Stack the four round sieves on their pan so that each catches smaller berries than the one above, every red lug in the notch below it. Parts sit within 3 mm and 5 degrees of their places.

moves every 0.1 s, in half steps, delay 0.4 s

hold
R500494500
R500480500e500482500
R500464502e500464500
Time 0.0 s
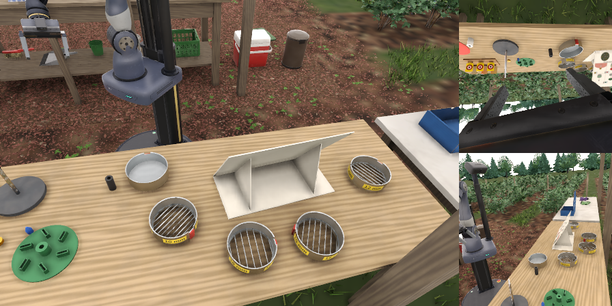C546 R344633486528565430586516549110e392555566

R498458502e500456500
R500460500e498458500
R500468500e496464497
Re496480497
hold
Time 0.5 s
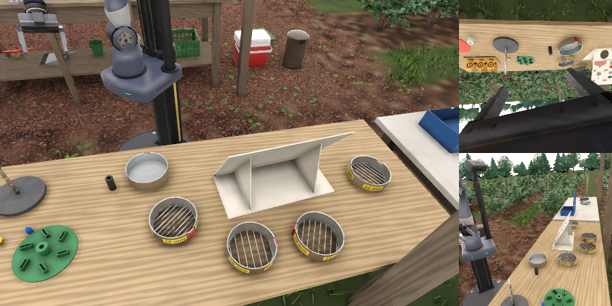C546 R344626486528565430586516549110e392549566

hold
hold
hold
hold
B501503502
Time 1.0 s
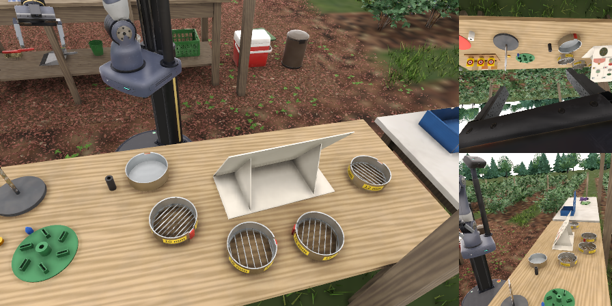C546 R344622486528565430586515549110e391544566

B503509506
B505516511
B507523517
B508530521
B510536525
B512542530
B513547533
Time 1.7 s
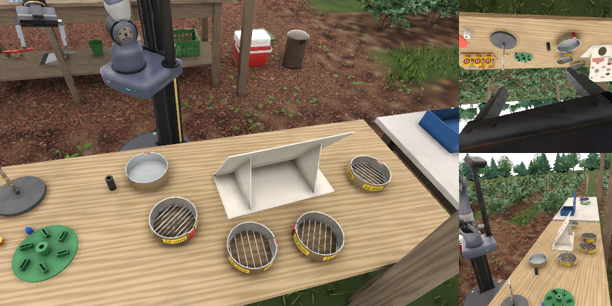C546 R350622481530565430585515551110e397544561

B514552536
B515556540
B516560543
B517563544
B518565546
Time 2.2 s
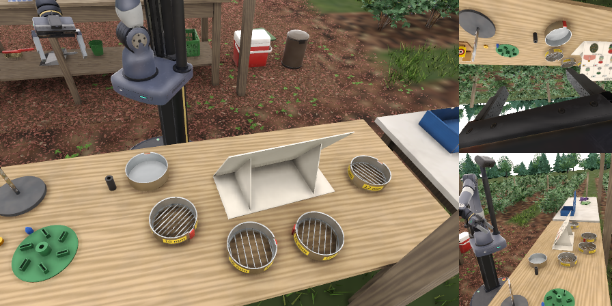C546 R378622461537565434579515560110e417544545

B518567548
B518569549
B518568548
B518568548
B517567547
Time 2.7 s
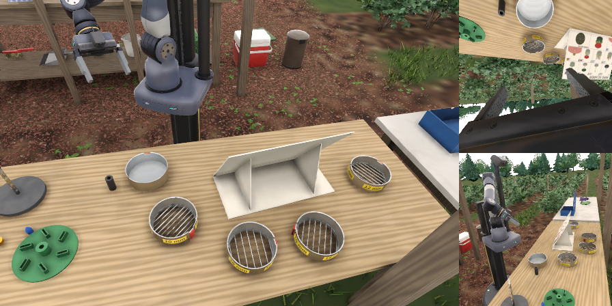C546 R424622436548565441567515572110e449544525

B517565546
B517562544
B516559542
B515555539
B514550536
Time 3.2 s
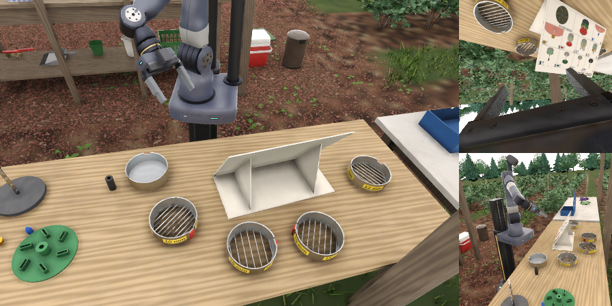C546 R479622419558565451553515583110e487544512

B512545531
B511540528
B510534524
B508527519
B506520515
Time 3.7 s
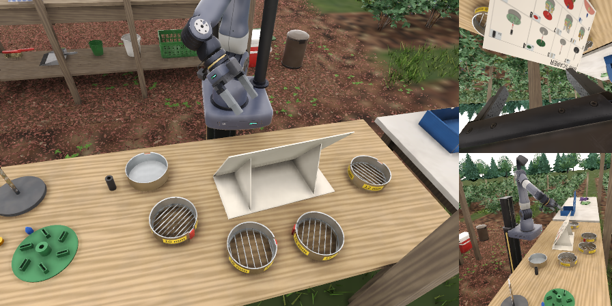C546 R522622413564565460541516590110e513544506

R496498501 B504514510
B502507505
hold
hold
hold
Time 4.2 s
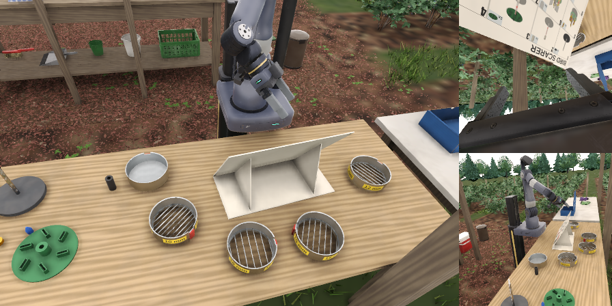C546 R550622413567565466533516593110e533544504

hold
hold
E491501
E469504
E437508
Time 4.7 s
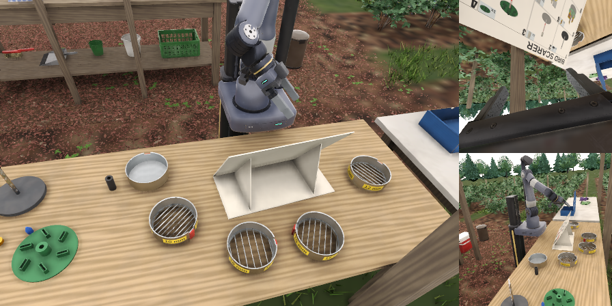C546 R551622413568565466532516593110e533544504

E405512
E378515
E361517
E357517
E366516
E387514
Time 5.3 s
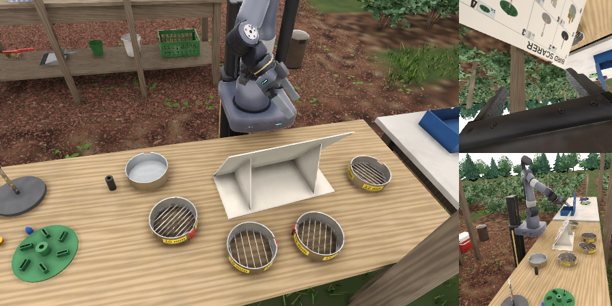C546 R551622413568565466532516593110e533544504

E418510
hold
hold
hold
hold
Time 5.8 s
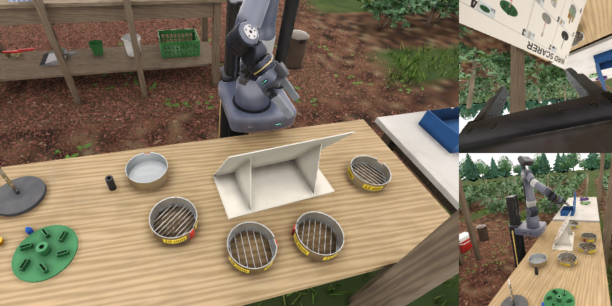C546 R551622413568565466532516593110e533544504

hold
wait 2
R478502494501498506460
R457504486503498514460
R433508478506496521460
R414510474510494529460
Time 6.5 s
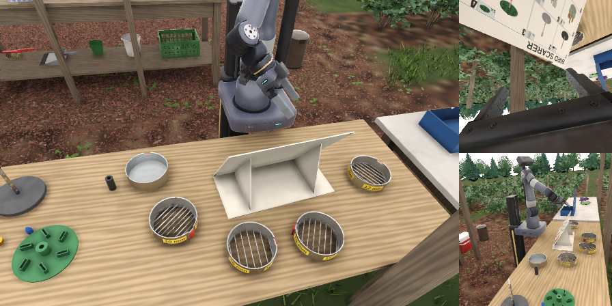C546 R551622413568565466532516593110e533544504

R400516468512494532460
R396520465517494533460
R395524461519496533500
R396528459519496533500
R400532456520496533500
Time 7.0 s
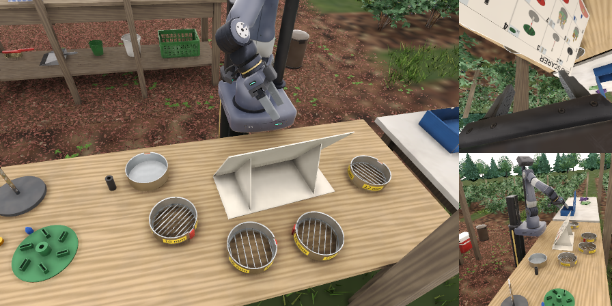C546 R534624408556578472525516595075e530544494

R402536454520498533500
R407540450518500531500
R409542448518500531500
R416546443518502531500
R421552440516502532500
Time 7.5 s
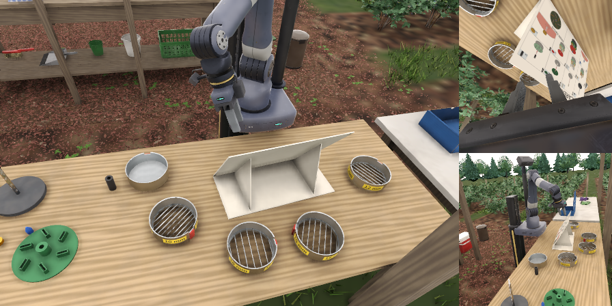C546 R506632397530595491518504598040e520548473

R429556438514502530500
R435562437512502528500
R441566436510502529500
R449570434508502529500
R459576435503502528500
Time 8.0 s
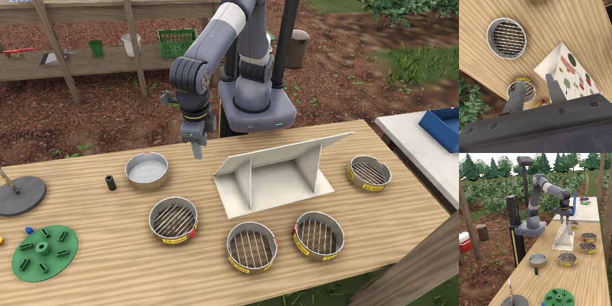C546 R483644382502600507519492598040e511560449

R464582438501502524500
R470584440498502521500
R477586445496502519500
R483580454492504514500
R489572465489504508500
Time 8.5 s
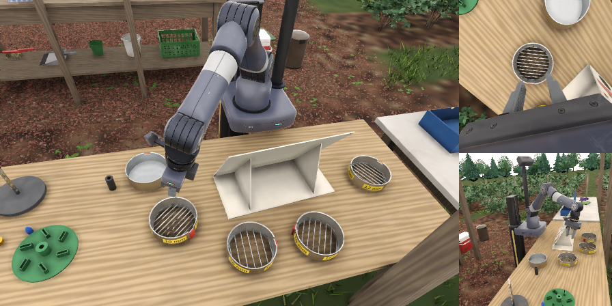C546 R468664364477596515524490597040e507581429

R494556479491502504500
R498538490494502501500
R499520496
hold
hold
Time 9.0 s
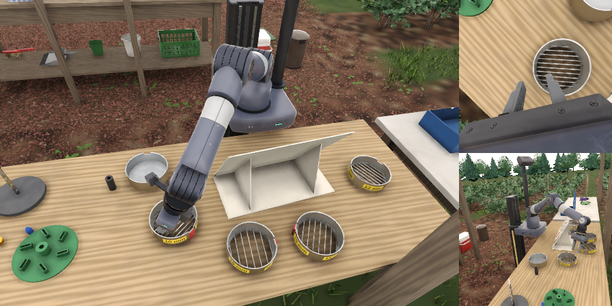C546 R462686352466593512528498596040e505598419

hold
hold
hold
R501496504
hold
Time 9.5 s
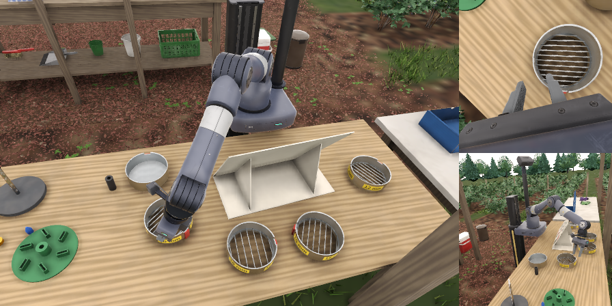C546 R462690350466593511529500596040e505599418

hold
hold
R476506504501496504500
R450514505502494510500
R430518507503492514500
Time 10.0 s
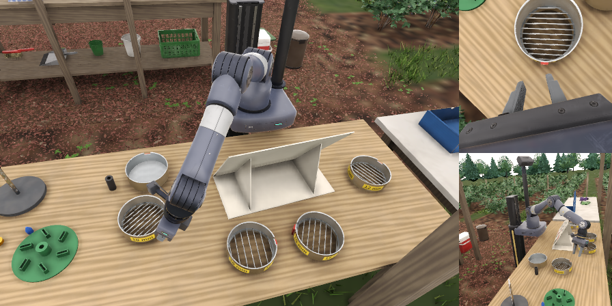C546 R462689351466593510529500596040e505599418

R424522508503490516500
R430532507503490516500
R438542508503490514500
R454544507
R469542506499498504500
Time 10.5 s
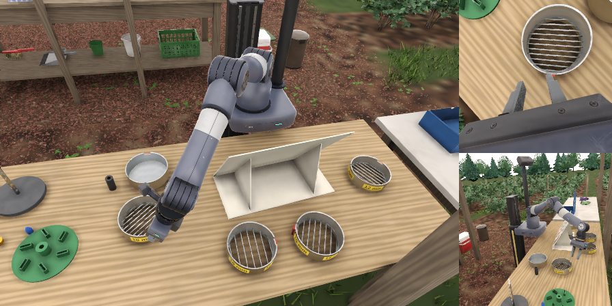C546 R450693351458590510524500597040e500604418

R481536506
R487526505
R493510503
R498502502
hold
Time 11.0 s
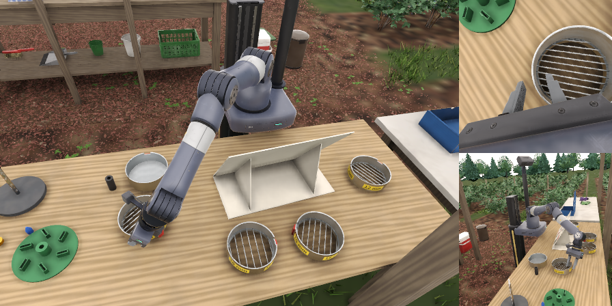C546 R438703353451587509518500598040e496613417

R500498502500500500460
hold
hold
hold
hold
